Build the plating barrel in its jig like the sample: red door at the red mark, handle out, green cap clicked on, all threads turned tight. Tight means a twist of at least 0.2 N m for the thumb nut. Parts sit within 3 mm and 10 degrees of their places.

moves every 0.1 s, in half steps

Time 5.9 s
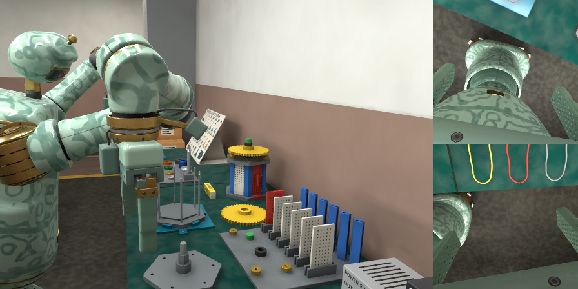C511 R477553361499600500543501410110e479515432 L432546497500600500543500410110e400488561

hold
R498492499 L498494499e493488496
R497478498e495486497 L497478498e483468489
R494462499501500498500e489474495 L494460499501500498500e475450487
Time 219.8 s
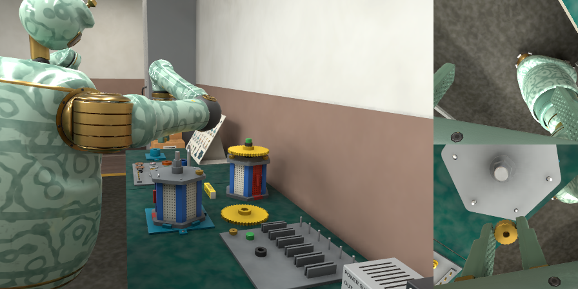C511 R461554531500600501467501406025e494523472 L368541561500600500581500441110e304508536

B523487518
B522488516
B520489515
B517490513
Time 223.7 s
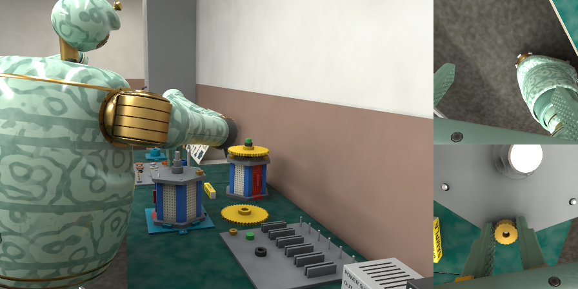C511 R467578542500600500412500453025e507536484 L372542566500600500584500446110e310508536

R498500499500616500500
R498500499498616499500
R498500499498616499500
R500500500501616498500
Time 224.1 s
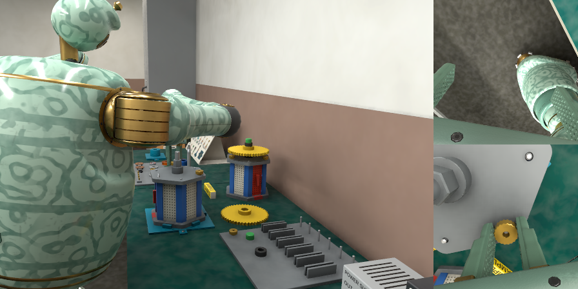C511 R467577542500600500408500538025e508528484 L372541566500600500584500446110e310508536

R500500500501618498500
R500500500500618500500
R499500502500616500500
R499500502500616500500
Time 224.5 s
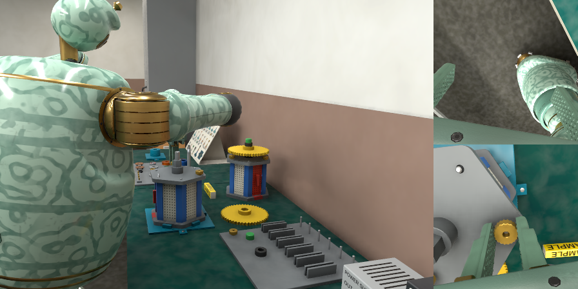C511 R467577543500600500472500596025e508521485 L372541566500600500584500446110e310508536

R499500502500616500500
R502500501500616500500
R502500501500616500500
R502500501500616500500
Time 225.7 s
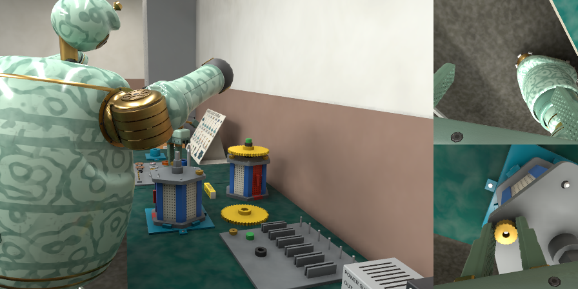C511 R467577543499600500568501427025e502498485 L372541566500600500584500446110e310508536

R501498498501612498500e495486497
R501498498501594498500
R501498498500570500500
R500498500500540500500
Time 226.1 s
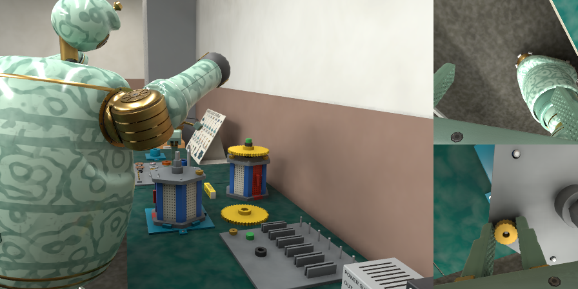C511 R466577543499600501504501400025e500495485 L372542566500600500584500446110e310508536

hold
hold
hold
R500498500500500500510
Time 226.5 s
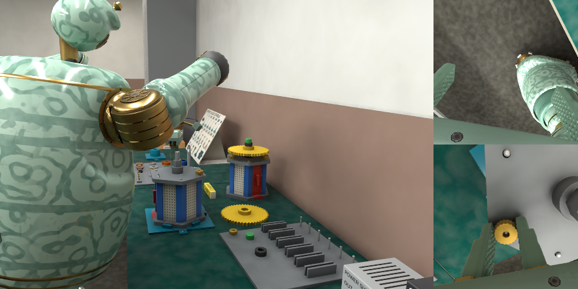C511 R466577543499600501498501400025e499495485 L372541566500600500584500446110e310508536

hold
R501500498500490500500
R498500499500452500500
R498500499500410500500
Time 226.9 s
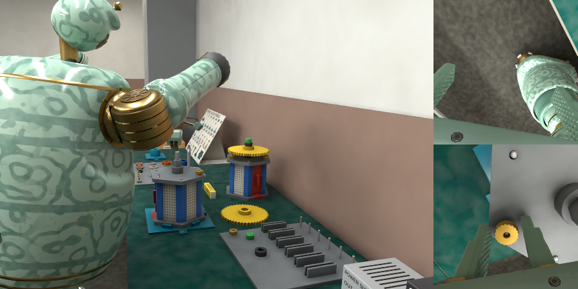C511 R467577543499600501514501401035e500496485 L372541566500600500584500446110e310508536

R500500500500390500500
R500500500500388500500
R498498499500388500500
R498498499500388500500
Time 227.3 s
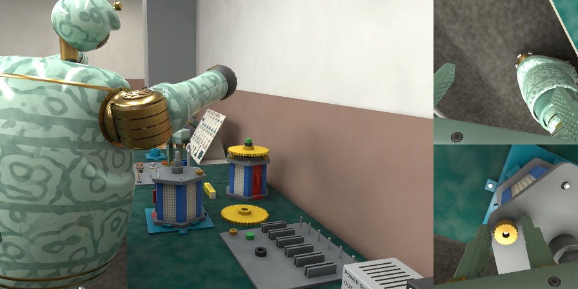C511 R467577543499600500583501444035e505504485 L372542566500600500584500446110e310508536

R498500499500388500500
R500502500500388500500
R499500497500388500500
R499500497500388500500
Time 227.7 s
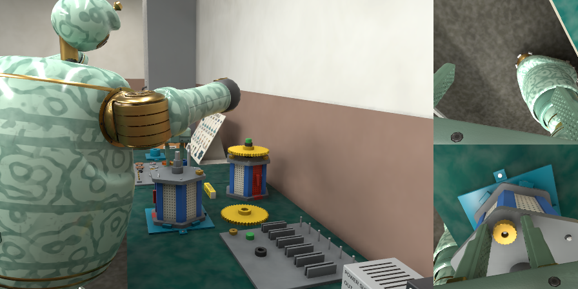C511 R467577543499600500596501526035e508513485 L372542566500600500584500446110e310508536

R498500499500388500500
R498500499500388500500
R501500498500388500500
R501500498500390500500
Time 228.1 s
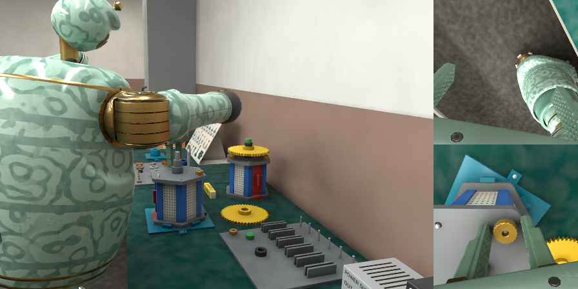C511 R467577543499600499543501590035e508521485 L372542566500600500584500446110e310508536

R501500498501390498500
R498500499501388498500
R498498499500388500500
R500498500500388500500
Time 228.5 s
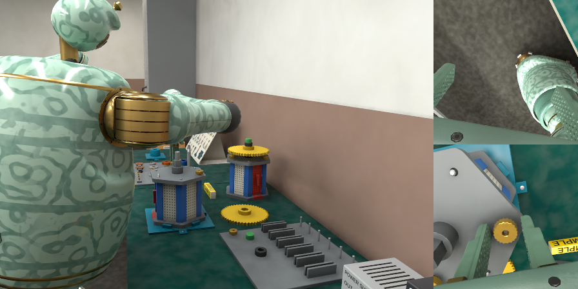C511 R467577543500600499461501592035e508527485 L372542566500600500584500446110e310508536

R500500500500388500500
R498500499500388500500
R498500499500388500500
R499500497500388500500
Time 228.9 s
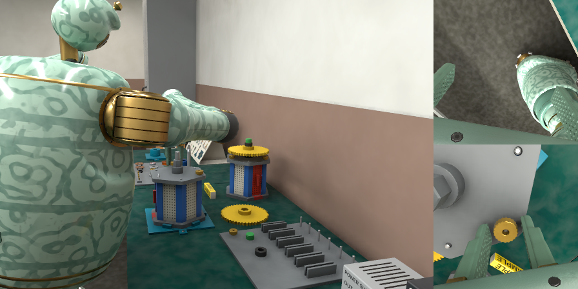C511 R467578543500600500405501530035e506534484 L372541566500600500584500446110e310508536

R501500498500388500500
R500500500500388500500
R500500500500388500500
R498498499500390500500
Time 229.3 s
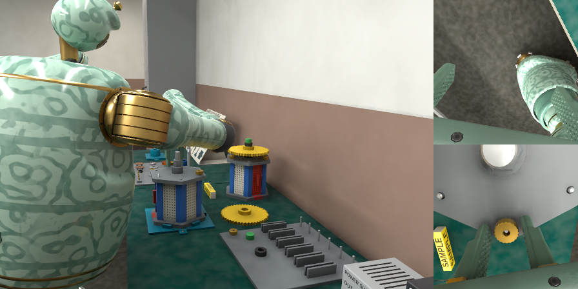C511 R467578543500600500415500448035e504541484 L372542566500600500584500446110e310508536

R498498499500410500500e484528499
R501500498500434500465
R501500498500464500500
hold
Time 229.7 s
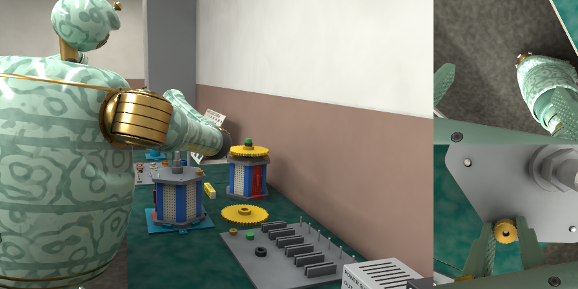C511 R467578542500600499452500412025e502545484 L372542566500600500584500446110e310508536

hold
R500498500500508500500
R500498500500550500500
R500498500501594498500
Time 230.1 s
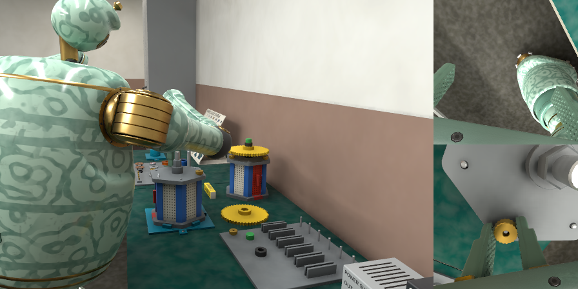C511 R467578542500600499439499421025e502544484 L372541566500600500584500446110e310508536

R500498500501614498500
R500498500501616498500e513472501
R500498500501616498500
R500498500501618498500
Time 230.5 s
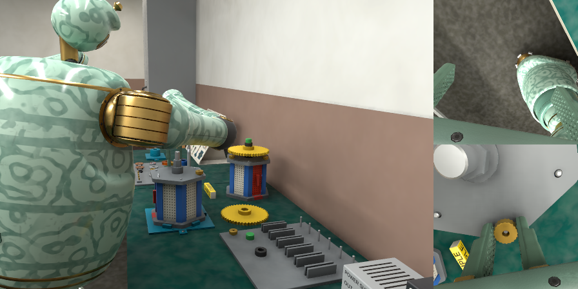C511 R467578542500600500400500496025e506537484 L372542566500600500584500446110e310508536

R500498500501618498500
R500498500500616500500
R500498500500616500500
R500498500501616498500
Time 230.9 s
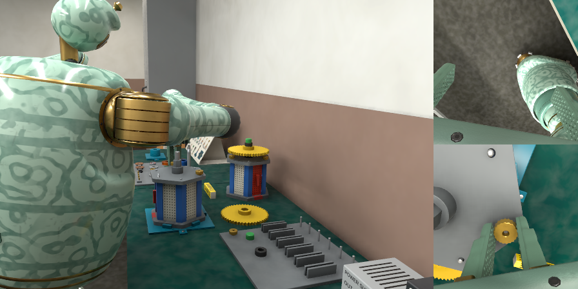C511 R467578543500600500434501575025e508529485 L372541566500600500584500446110e310508536

R500498500501616498500
R500498500500616500500
R500498500500618500500
R500498500500618500500
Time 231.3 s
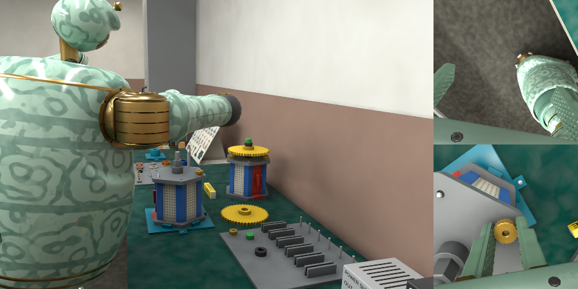C511 R467578543500600499517501598025e508521485 L372541566500600500584500446110e310508536

R500498500500616500500
R500498500500616500500
R500498500501616498500
R500498500501618498500
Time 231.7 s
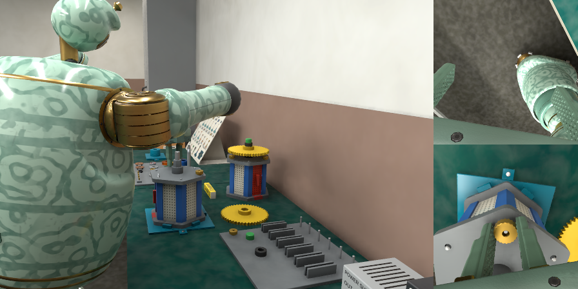C511 R467577543500600500587500549025e507513485 L372541566500600500584500446110e310508536

R500498500500618500500
R500498500500616500500
R500498500500616500500
R500498500500616500500
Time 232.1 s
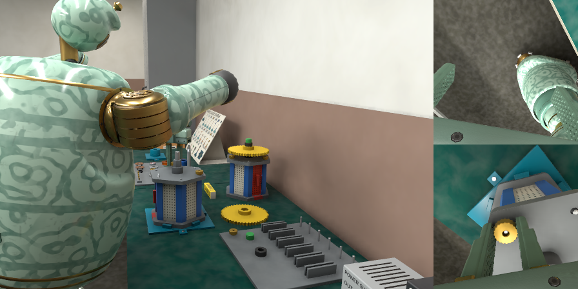C511 R467577543499600500593501463025e505506485 L372541566500600500584500446110e310508536

R500498500501616498500
R500498500501616498500
R500498500500616500500
R500498500500614500500
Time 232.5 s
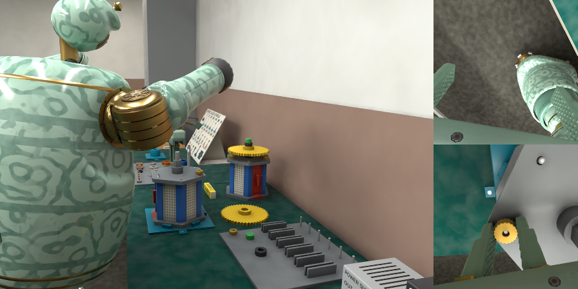C511 R466577543499600501540501408025e501498485 L372541566500600500584500446110e310508536

R500498500501594498500
R500498500501570498500
R500498500500538500500
R500498500500512500500
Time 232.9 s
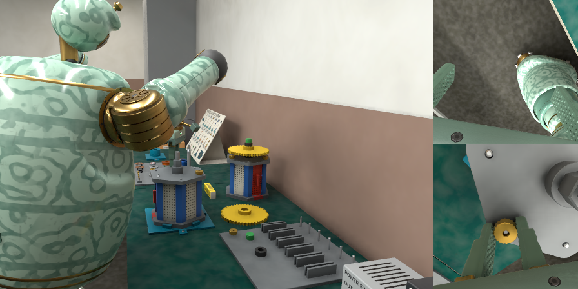C511 R466577543499600501476501403025e498493485 L372542566500600500584500446110e310508536

hold
hold
R500498500500500500510
hold
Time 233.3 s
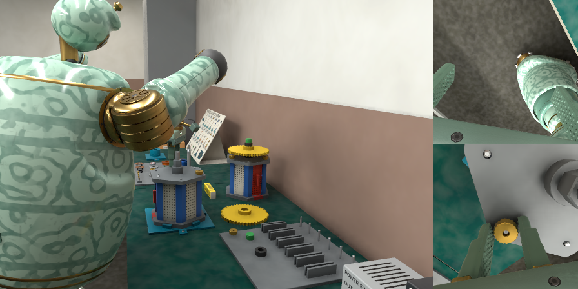C511 R466577543499600501475501403035e498493485 L372541566500600500584500446110e310508536

hold
hold
R498500499500472500500
R498500499500426500500
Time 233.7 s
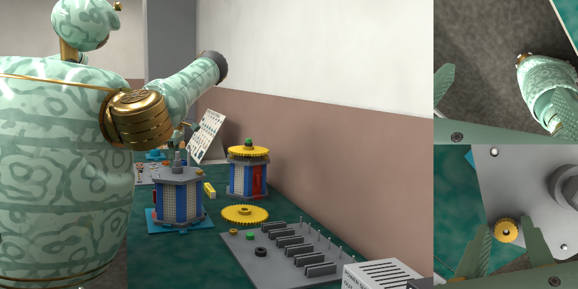C511 R466577543499600501491501400035e498494485 L372541566500600500584500446110e310508536

R501498498500394500500
R501498498500384500500
R501500498500384500500
R500500500500384500500e516534501
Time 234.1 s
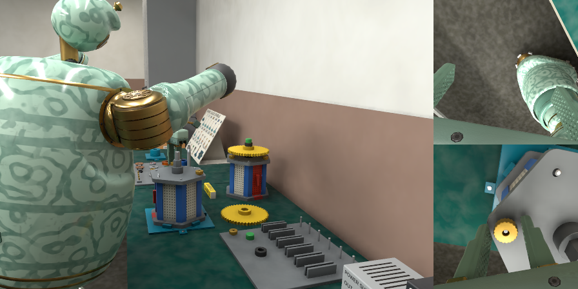C511 R467577543499600500571501429035e504502485 L372542566500600500584500446110e310508536

R500500500500384500500
R498500499500384500500
R499500497500382500500
R501500498498384499500
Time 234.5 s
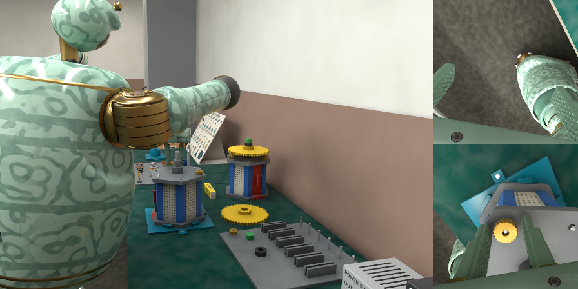C511 R467577543499600500599501511035e507510485 L372542566500600500584500446110e310508536

R500500500498384499500
R498500499500384500500
R499500497500384500500
R501500498500384500500
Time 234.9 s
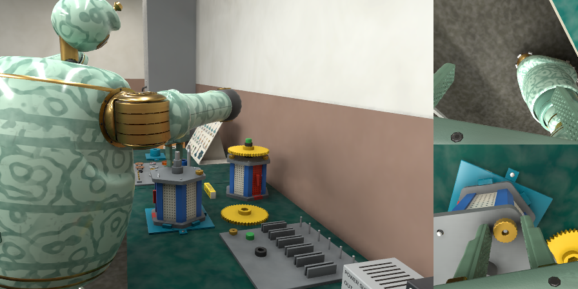C511 R467577543500600499555501584035e508518485 L372541566500600500584500446110e310508536

R500500500500384500500
R500500500500384500500
R498500499500384500500
R498500499500384500500
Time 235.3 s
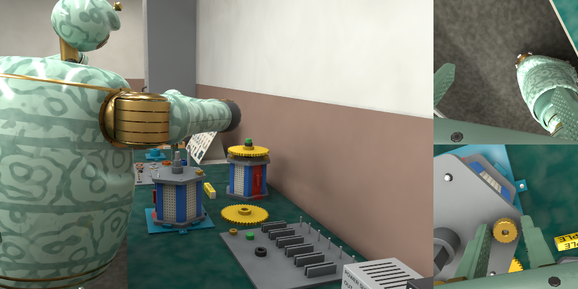C511 R467578543500600499469501595035e508526485 L372542566500600500584500446110e310508536

R500498500500384500500
R501498498500382500500
R499500497500384500500
R498500499500384500500
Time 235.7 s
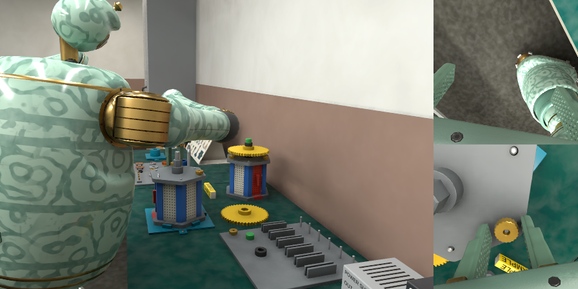C511 R467578543501600499407501536035e507533484 L372541566500600500584500446110e310508536

R498500499500384500500
R500500500500384500500
R500500500500384500500
R500500500500384500500
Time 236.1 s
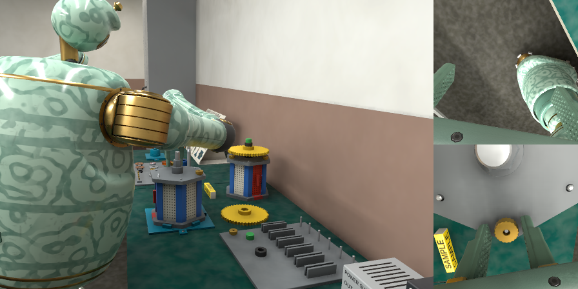C511 R467578543500600499413500450035e505540484 L372541566500600500584500446110e310508536

R498500499500396500500
R499498497500416500500e485528498
R501498498500446500466
R500500500500476500500
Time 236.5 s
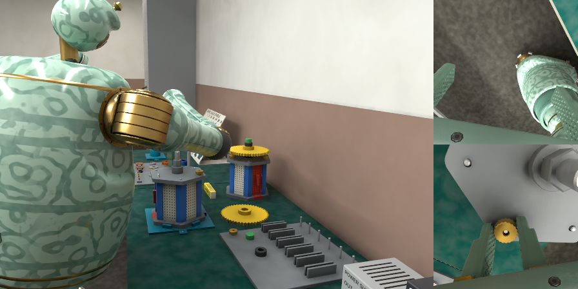C511 R467578542500600499452500412025e502545484 L372541566500600500584500446110e310508536

hold
hold
R500500500500528500500
R500500500500576500500
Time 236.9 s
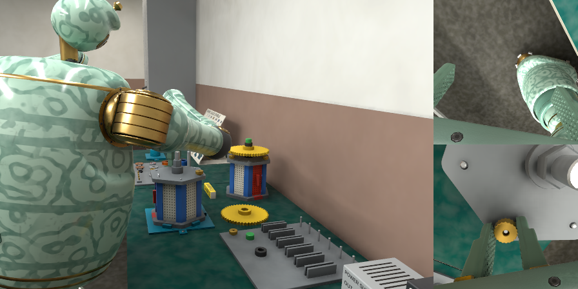C511 R467578542500600500439500421025e502545484 L372541566500600500584500446110e310508536

R500500500500608500500
R500500500501616498500
R500500500501616498500e511470502
R500500500500618500500
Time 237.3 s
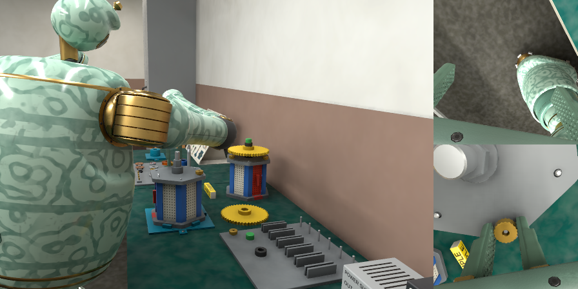C511 R467578542500600500400500496025e505538484 L372541566500600500584500446110e310508536

R500500500500618500500
R500500500501616498500
R500500500501616498500
R500498500500618500500
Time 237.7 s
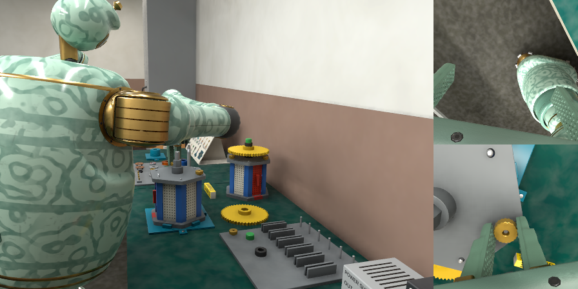C511 R467578543501600500427500568025e508530484 L372542566500600500584500446110e310508536

R500498500500616500500
R500498500500616500500
R500498500500616500500
R500498500500616500500
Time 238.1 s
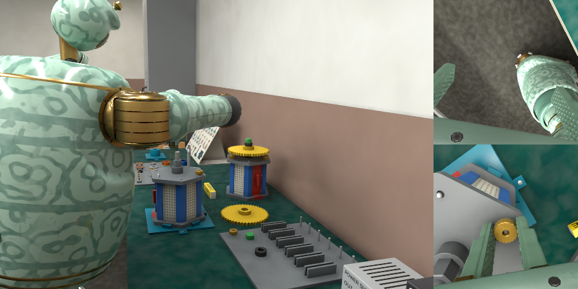C511 R467578543500600500506500600025e508522485 L372541566500600500584500446110e310508536

R500498500500618500500
R500498500500616500500
R500498500498616499500
R500498500498616499500
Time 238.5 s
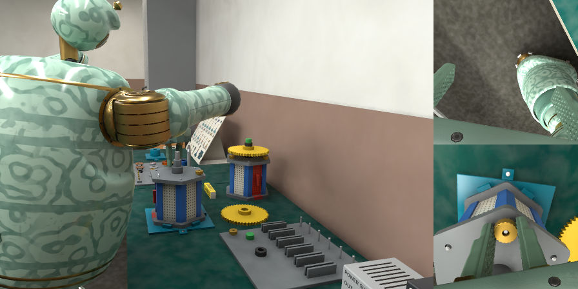C511 R467577543500600499588501548025e507515485 L372541566500600500584500446110e310508536

R500498500500616500500
R500498500501618498500
R500498500501616498500
R500498500501616498500
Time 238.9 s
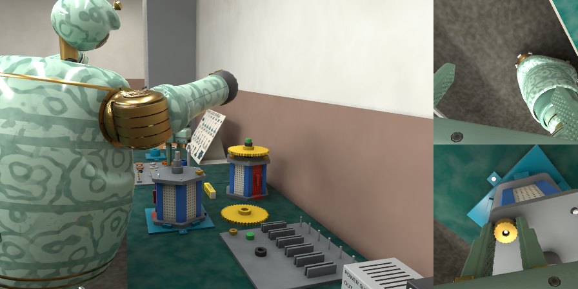C511 R467577543499600500593501462025e505507485 L372541566500600500584500446110e310508536

R500498500501616498500
R500498500500618500500
R500498500502618501500
R500498500501616498500
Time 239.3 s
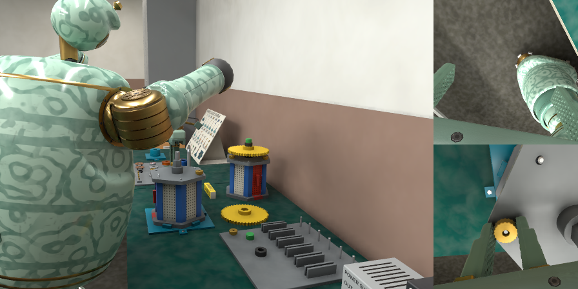C511 R466577543499600501528501404025e502499485 L372541566500600500584500446110e310508536

R500498500501604498500
R500498500501584498500
R500498500501554498500
R500498500500522500500
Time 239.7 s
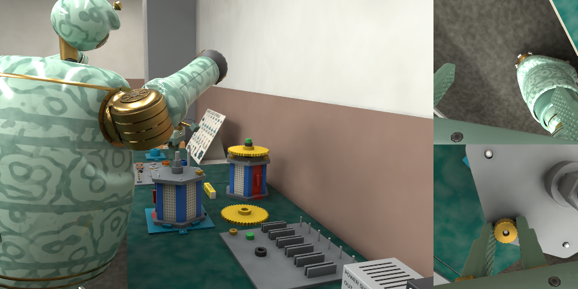C511 R466577543499600501475501403025e498494485 L372541566500600500584500446110e310508536

hold
hold
R500498500500500500510
R500498500500500500509
hold
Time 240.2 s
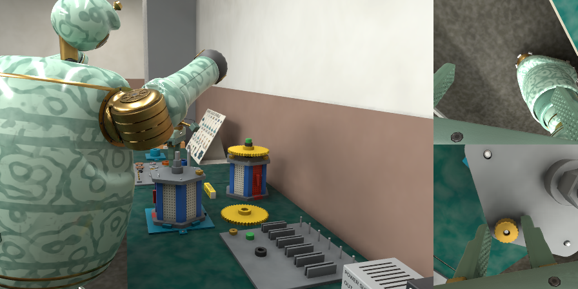C511 R466577543499600501475501403034e498493485 L372541566500600500584500446110e310508536

hold
R498500499500474500500
R498500499500426500500
R501498498500394500500
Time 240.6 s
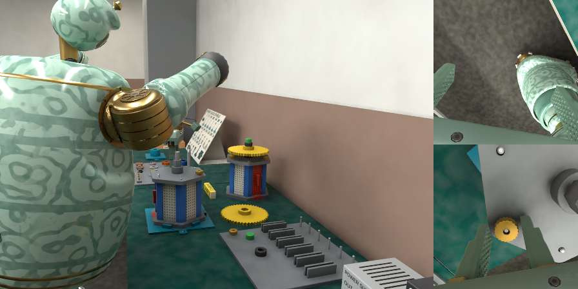C511 R466577543499600501500501400034e500496485 L372541566500600500584500446110e310508536

R501500498500384500500
R501500498500382500500e518532502
R500500500500384500500
R500500500500384500500
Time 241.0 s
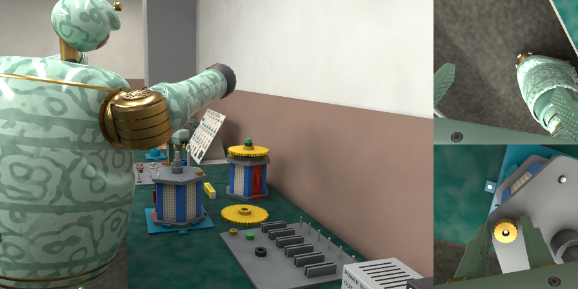C511 R466577543499600501578501437034e505504485 L372542566500600500584500446110e310508536

R501500498498384499500
R499500497498384499500
R498500499499384502500
R500500500499382502500
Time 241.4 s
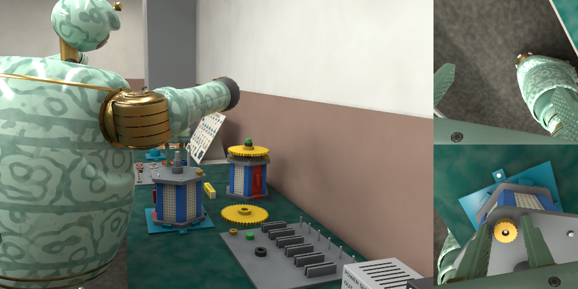C511 R467577543499600499598501521034e507512485 L372541566500600500584500446110e310508536

R501500498500384500500
R501500498500384500500
R498500499500384500500
R498500499500384500500
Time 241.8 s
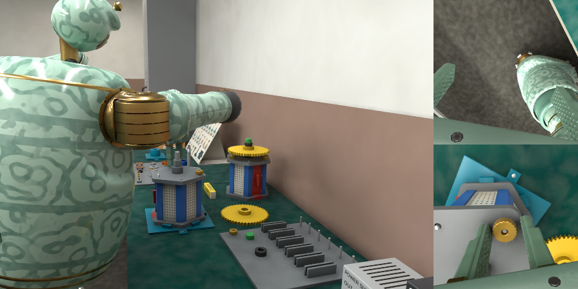C511 R467578543500600499545501589034e508520485 L372541566500600500584500446110e310508536

R500500500500384500500
R500498500500382500500
R499498497500382500500
R499500497500384500500
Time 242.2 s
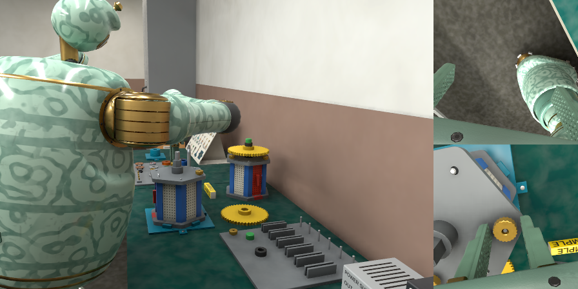C511 R467578543500600499459501591034e508528485 L372542566500600500584500446110e310508536

R500500500500384500500
R500500500500384500500
R498500499500384500500
R498500499502382501500
